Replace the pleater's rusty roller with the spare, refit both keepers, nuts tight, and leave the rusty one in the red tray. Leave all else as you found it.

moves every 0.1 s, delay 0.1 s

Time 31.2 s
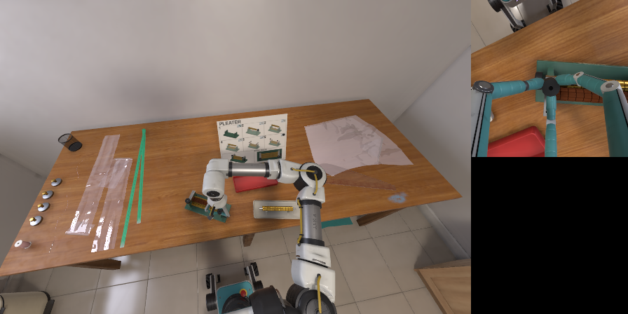C555 R484717318501600500424501565019t500485698i517507699m489509698e571648326

Ri464483482m527483486
hold
hold
R498493498500500501500
R499486498500502501500
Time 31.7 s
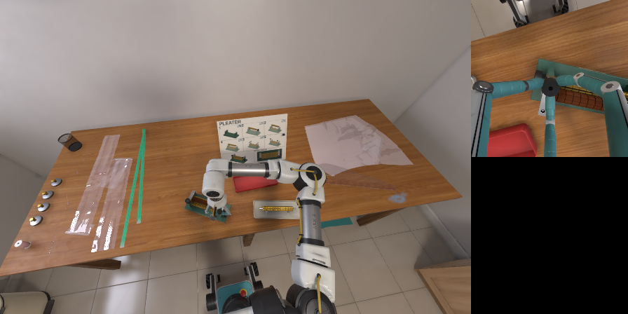C555 R483717318501600500419501558019t500485698i516508699m488508698e571648326

R500477498500512501500
R503473498500525500500
R510476498500542500500e513484495
R516483498500555500500t501521492i465480482m531487486e521485493
R521494498500563500500
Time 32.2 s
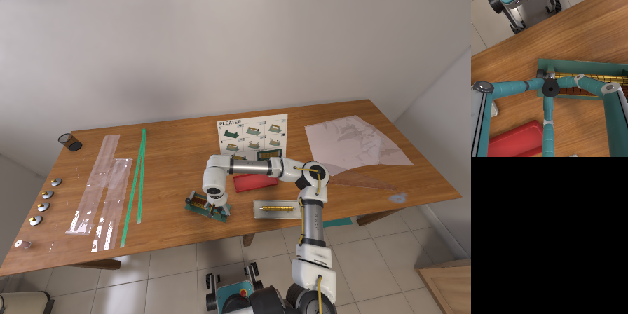C555 R485709318500600500434500575018t500485698i514510699m486506698e573644325

R524503498500566500500t501521492i466479482m532489486
R527512497500567500500
R528517497500567500500i467479483e532503490
R529523497500567500500e530507490
R528527498500567500500e529509490
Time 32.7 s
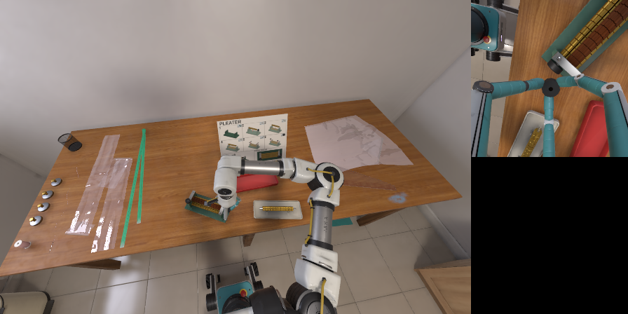C555 R495710317500600500521500598018t500485697i515509699m487507698e583641322

R527532498500567500500e529513490
R527535498500567500500e528513489
R524538498500567500500e525515490
R521540497500565500500e522516491
R515538498500554500500
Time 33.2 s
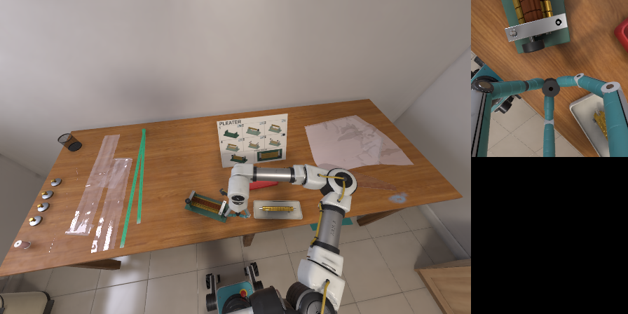C555 R507726317500600500595500530018t500485697i515509699m487507698e596647317

R509532498500541500500t501520493i466480482m531489486
R504525498500524499500
R500519499500512500500
R499512499
hold
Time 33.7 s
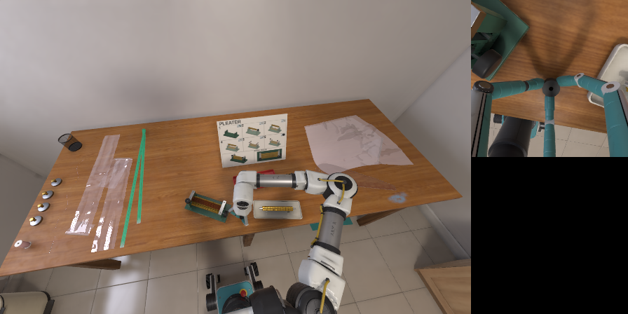C555 R510737316500600500599500485019t500485697i516508699m488508698e597652317

hold
hold
Rt501515495i472485488m523491491
Rt500505499i490495497m508497498
Rt500499500i501500500m499500500
Rt500499500i501500500m499501500
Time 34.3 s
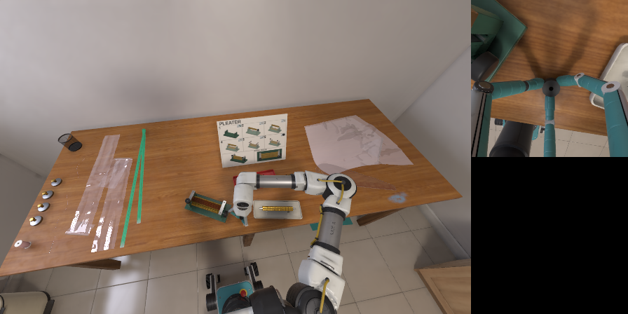C555 R510739317500600500599500484020t500484698i517509699m487508698e598652317

Rt500498500i501501500m499501500
Rt500498500i501501500m499501500
Rt500494500i504503500m494504500
Rt500492501i506504500m491505501
Rt500493501i505503500
